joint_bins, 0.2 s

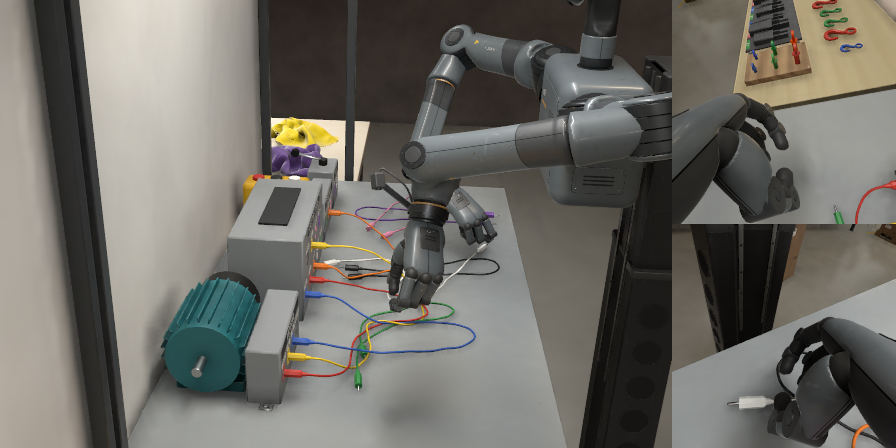R joints 77 68 -115 118 -61 53 104, 234 -141 45, -26 -28 -92, -56 82 -9, 10, tips 17 28 108, 26 64 109, 6 44 75, -13 40 67. L joints 82 120 -93 123 -111 79 -40, 411 471 202, 37 -6 -93, 29 -94 17, 9, tips 17 -28 107, 26 -65 109, 6 -43 75, -13 -40 66. Torso joints 728. Base. Camera 388 1640 847, 9 -91 -40, -99 -11 1

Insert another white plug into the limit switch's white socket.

120 129 124 125 123 123 122 26 128 128 128 128 128 128 128 128 128 128 128 128 128 128 128 128 128 128 128 25 128 128 128 128 128 128 128 128 128 128 128 128 128 128 128 128
